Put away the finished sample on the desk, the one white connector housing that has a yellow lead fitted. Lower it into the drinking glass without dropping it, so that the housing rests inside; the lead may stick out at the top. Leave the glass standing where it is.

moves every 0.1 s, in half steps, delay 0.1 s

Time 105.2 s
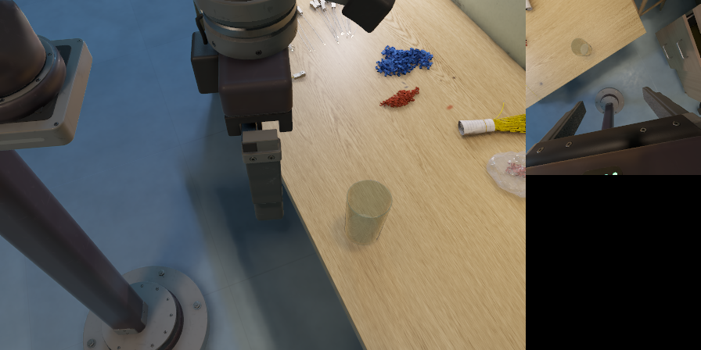C555 R496590318500600500504500400110e457480341

hold
R499502506
R498506515500498500494
R497514533500496500500
R495524553500494500494
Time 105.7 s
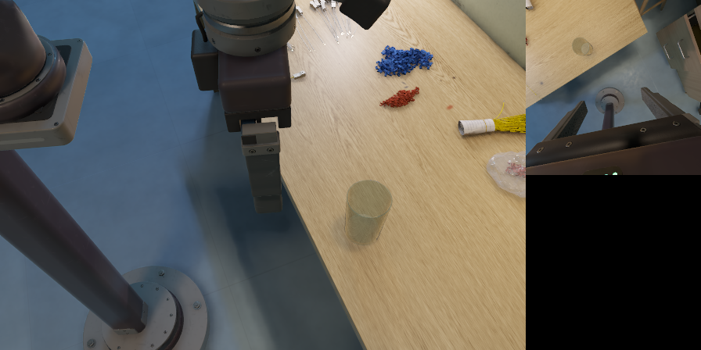C555 R495591320500600500505500400104e457480342

R492534575500492500500
R490542591500492500494
R488546599502490499500
R486548600502490499494
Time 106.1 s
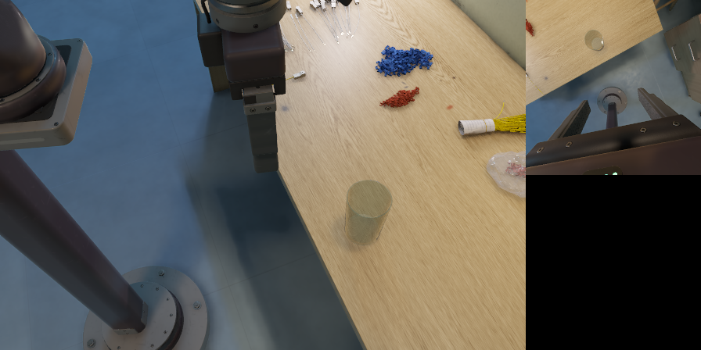C555 R494598336500600499511499401092e459480348

R487550602503490501500
R489552601501490502493
R489554601502490499500
R489554601502490499494
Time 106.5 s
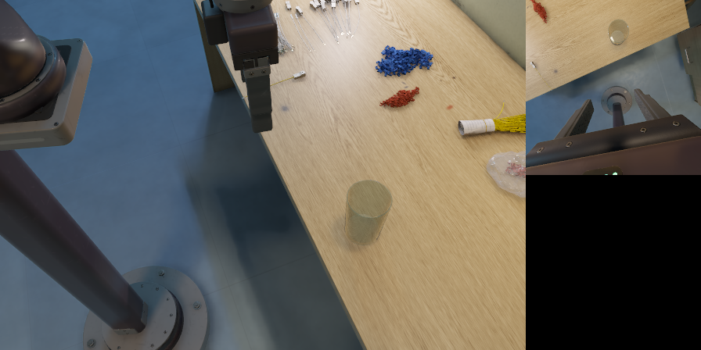C555 R491609357500600499518499402079e465485361

R488556599503490501500
R490558598503490501494
R490560598503490501500
R490560595502490499494
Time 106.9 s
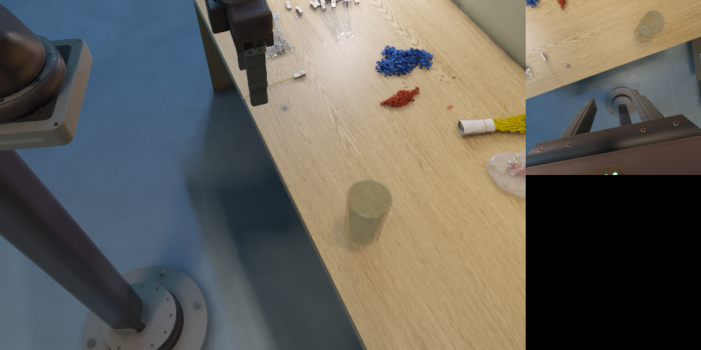C555 R488622380500600499526499404067e471496384

R490562595502490499500
R489564593503490501493
R491568592503490501500
R492572590502488499494
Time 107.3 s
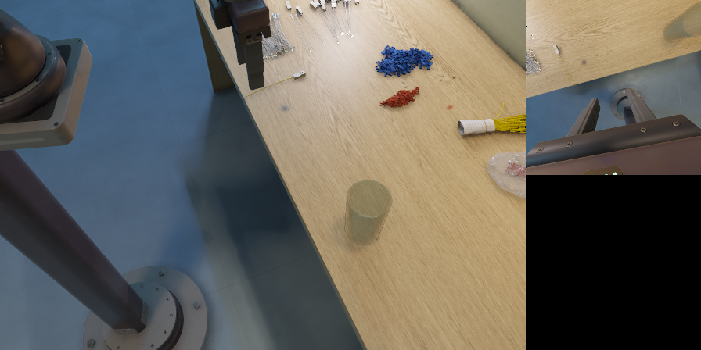C555 R487634397500600499532500405054e470506397

R491574588502488499500
R490576583502490499494
R491580581503490501500
R493584577503490501494
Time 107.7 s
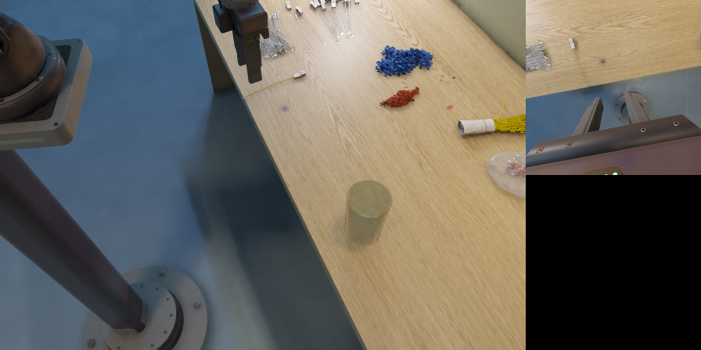C555 R484652416500600499540499409042e467525414

R495590571502490499500
R495592564502490499495
R496588554502490499500
R497578542502492499500
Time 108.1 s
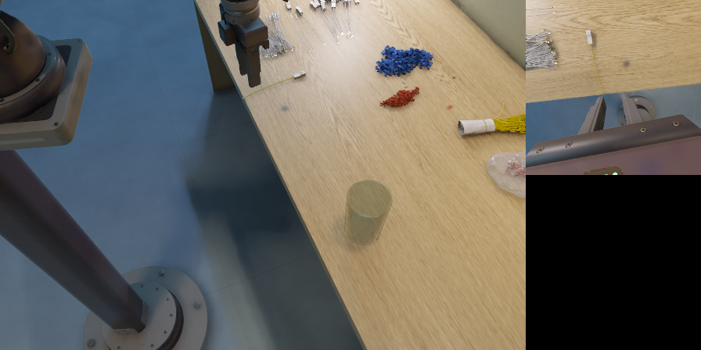C555 R483668428500600499546499411031e464540421

R499560529502494499500
R501538516503496501500
R501522509
hold
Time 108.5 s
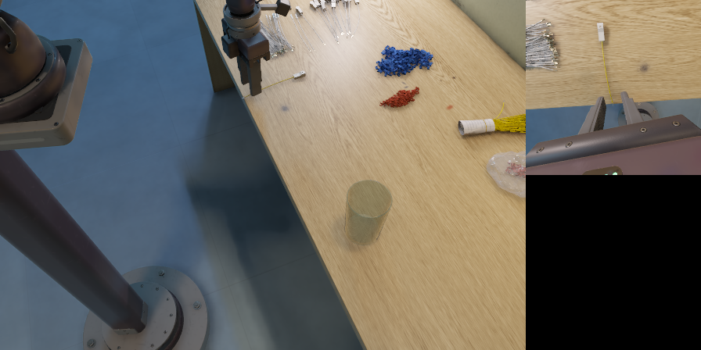C555 R482680434500600500550500413031e462555424

hold
hold
hold
R500504500
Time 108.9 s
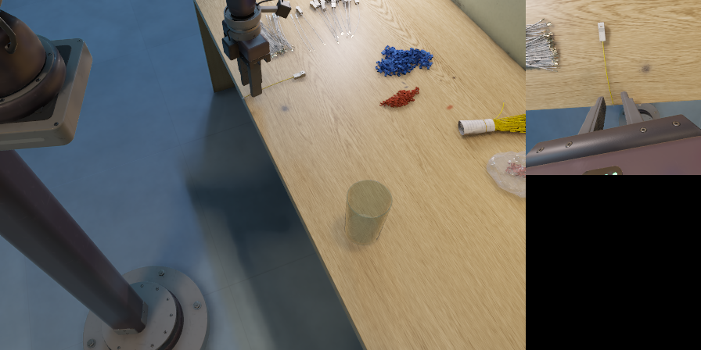C555 R482680434500600500550500413031e462555423

R498510501500502500500
R499512503
R499512503500502500500
R499510503500502500500
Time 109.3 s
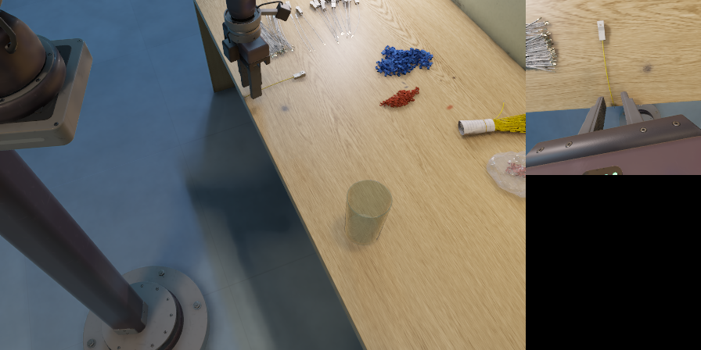C555 R482682434500600500549500413031e462558424

R499510503
R500512500500502500500
R500512500
R501510502
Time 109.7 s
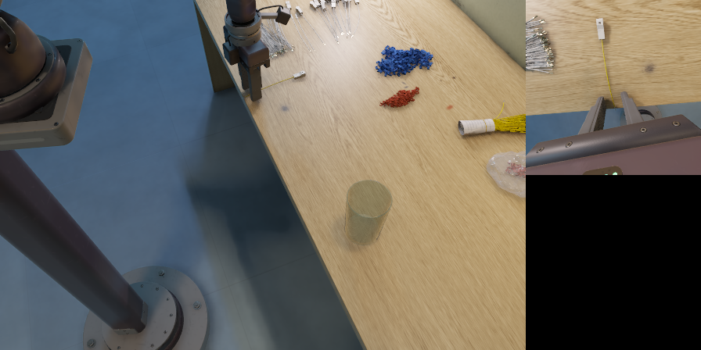C555 R482685434500600500547500412031e462560424

R499510503
R498512501
R500500500
hold
